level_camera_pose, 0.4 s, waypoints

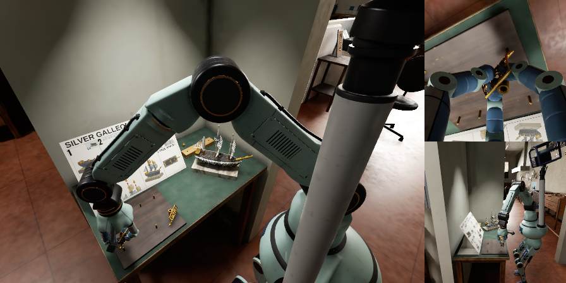R -239 619 330, 2 100 2, -98 2 22, 5, tips 0 -9 146, 11 6 146, -10 5 146. Base. Camera 705, 3 60 80, 100 -5 0
R440655332502600502402502522005t500500500i500500500m500500500 B500500500

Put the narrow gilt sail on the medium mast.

R461629355504600501403503523000t500506497i490495495m510495495
